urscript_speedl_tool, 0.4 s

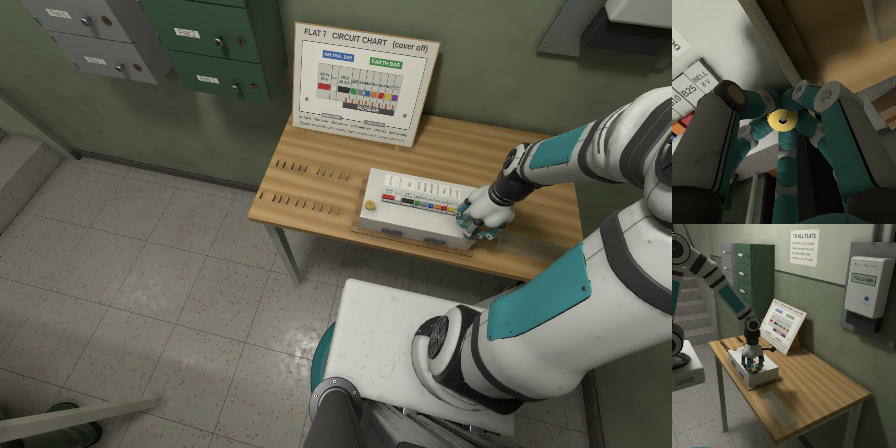R 356 671 327, 0 100 0, -15 0 -99, 18, tips 0 -17 146, 14 -9 145, 9 13 145, -7 16 145, -18 -2 145. Base. Camera 760, 0 90 44, 100 0 0

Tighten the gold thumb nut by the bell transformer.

speedl(in_tool([0.001, -0.001, 0.000, 0.00, 0.00, -0.11]), a=5)
rq_move(224)
set_thumb([-0.003, -0.055, 0.035])
set_index([0.058, -0.037, 0.045])
set_middle([0.048, 0.055, 0.050])
set_ring([-0.025, 0.075, 0.055])
set_little([-0.076, -0.007, 0.051])
set_base([0.000, 0.000, 0.000])
